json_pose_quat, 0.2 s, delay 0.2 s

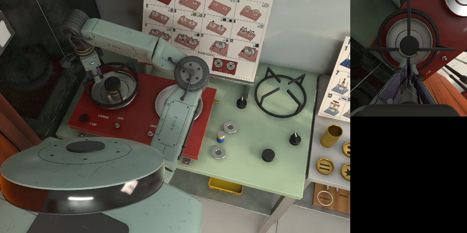R 557 349 941, 0 0 -100, -60 -80 0, 6. Base. Camera 32 -237 1918, 43 24 -87, 41 -91 -5
{"arm": {"position": [0.557, 0.349, 0.941], "rotation": [0.000, -0.948, 0.318, 0.002], "gripper": 0.006}, "base": [0.000, 0.000, 0.000]}

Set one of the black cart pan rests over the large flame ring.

{"arm": {"position": [0.556, 0.346, 0.933], "rotation": [-0.002, -0.948, 0.318, 0.001], "gripper": 0.000}}
